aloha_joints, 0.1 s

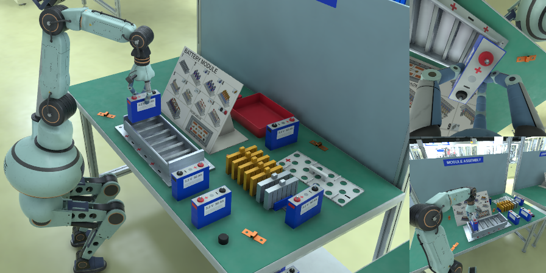R joints 33 -12 102 7 82 -140, 317 -158 162, -5 2 -100, -29 96 3, 27, tips 0 -34 147, 6 14 140, -6 14 140. Torso joints 32. Base. Camera 65 -1906 1153, 23 80 -56, 96 -28 0
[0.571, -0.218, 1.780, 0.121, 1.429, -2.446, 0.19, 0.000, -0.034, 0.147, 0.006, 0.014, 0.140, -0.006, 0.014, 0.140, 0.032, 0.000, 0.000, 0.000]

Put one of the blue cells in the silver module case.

[0.604, -0.267, 1.839, 0.157, 1.361, -2.495, 0.08, 0.000, 0.003, 0.129, -0.009, -0.008, 0.124, 0.008, -0.008, 0.125, 0.033, 0.000, 0.000, 0.000]
